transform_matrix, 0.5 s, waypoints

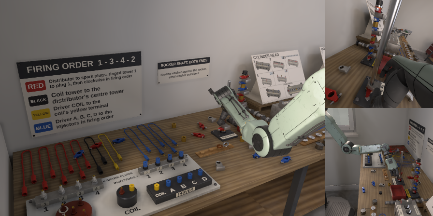R 754 -166 873, 35 4 -94, 11 -99 0, 22, tips 22 27 129, 22 85 130, 8 52 89, -13 48 80. Base. Camera -269 559 1501, 86 -31 -41, -33 -94 2
matrix: 0.931 0.105 0.349 0.754 0.099 -0.994 0.036 -0.166 0.351 0.001 -0.937 0.873; gripper: 0.022; thumb: 0.022 0.027 0.129; index: 0.022 0.085 0.130; middle: 0.008 0.052 0.089; ring: -0.013 0.048 0.080
base: 0.000 0.000 0.000

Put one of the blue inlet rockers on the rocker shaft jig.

matrix: 0.893 0.305 0.332 0.717 0.286 -0.952 0.105 -0.129 0.349 0.001 -0.937 0.884; thumb: 0.023 0.027 0.129; middle: 0.008 0.052 0.090
